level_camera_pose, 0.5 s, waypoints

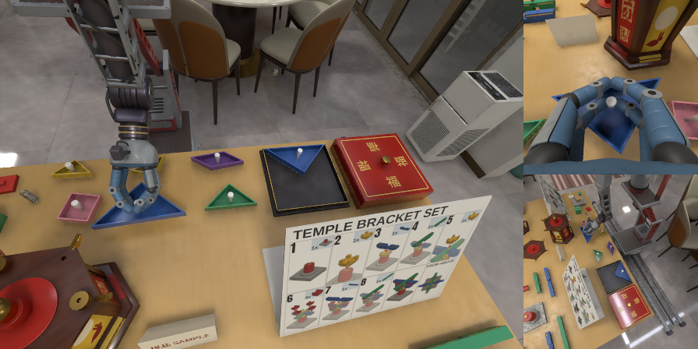R -228 528 239, 5 64 -77, -100 0 -6, 0, tips 18 -6 146, 18 7 146, -18 12 147, -18 -11 147. Base. Camera 623, 10 83 54, 99 -11 0
R443632310505564423400500494000t500500500i500500500m500500500r500500500 B500500500

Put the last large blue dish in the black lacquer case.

R463624317522564426404500472000t500503499i500496499m500494498r500505498
